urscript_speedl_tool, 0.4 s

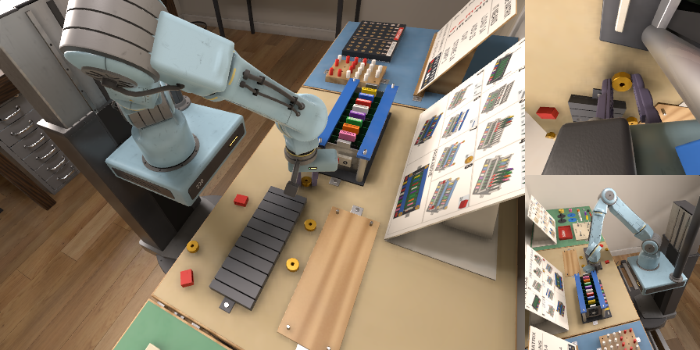R 29 551 443, -1 100 0, 100 1 -6, 25. Base. Camera 567, -9 76 65, 99 11 0

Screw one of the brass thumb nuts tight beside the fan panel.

speedl(in_tool([0.000, 0.000, -0.016, 0.00, 0.00, 0.00]), a=5)
rq_move(254)
set_base([0.000, 0.000, 0.000])
